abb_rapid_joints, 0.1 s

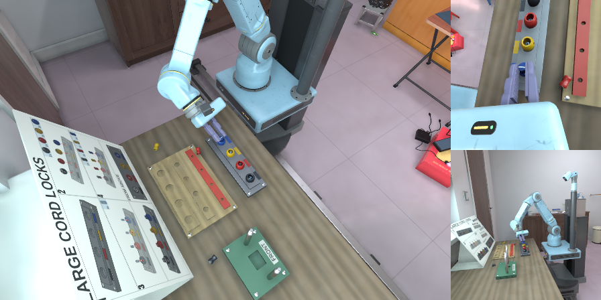R joints -10 25 11 117 49 68 28, 429 294 46, -22 81 -55, 97 25 -1, 11. Torso joints 277. Base. Camera 682 671 695, -32 -43 -85, -83 55 4
MoveAbsJ [-9.8,24.8,11.1,117.5,48.9,68.4,27.6], vmax, fine, tool0;
g_MoveTo 11.4;
Set_torso [277.2];
Set_base [0.0,0.0,0.0];

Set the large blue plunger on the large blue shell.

g_MoveTo 21.5;
